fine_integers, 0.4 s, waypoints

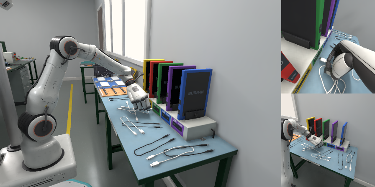R 656 68 32, 36 -4 -93, -12 -99 0, 0, tips 25 58 154, 26 79 156, 9 62 98, -14 58 87, -30 57 79. Base. Camera 150 -748 452, 47 83 -30, 88 -48 2
65584,6764,3182,30589,-1813,5789,0,2480,5800,15403,2603,7868,15627,936,6227,9801,-1380,5787,8744,-3010,5670,7911,0,0,0

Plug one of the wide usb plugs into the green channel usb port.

66012,6680,2680,30611,-1647,5882,0,2490,6002,15237,2705,7589,15450,936,6227,9602,-1480,5888,8545,-3010,5770,7711,0,-15,0
